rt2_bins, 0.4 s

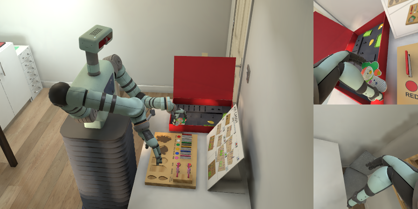R 400 -472 409, 0 0 -100, 64 -77 0, 81, tips 13 -10 103, 18 89 104, 3 90 105. L 467 127 97, 2 1 -100, -71 -70 -2, 81, tips 12 7 104, 18 -87 105, 3 -87 105. Base. Camera 562 -1288 1266, -13 80 -59, 99 14 -4

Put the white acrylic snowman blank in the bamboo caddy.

0 128 128 128 128 128 128 0 128 128 128 128 128 128 128 128 128 103 102 125 128 127 72 45 128 128 128 128 128 128 128 128 128 128 128 128
